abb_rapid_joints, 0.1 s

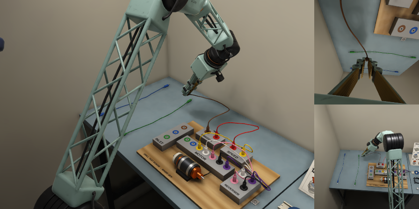R joints 79 35 98 45 53 72, 374 -752 141, 56 5 -83, -1 100 6, 11. Torso joints 28. Camera -551 133 897, 67 -51 -55, -62 -78 -4
MoveAbsJ [78.7,35.4,97.8,45.0,52.6,72.0], vmax, fine, tool0;
g_MoveTo 11.3;
Set_torso [27.7];

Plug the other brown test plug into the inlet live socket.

MoveAbsJ [74.2,33.1,94.4,24.9,53.4,88.6], vmax, fine, tool0;
g_MoveTo 0.0;
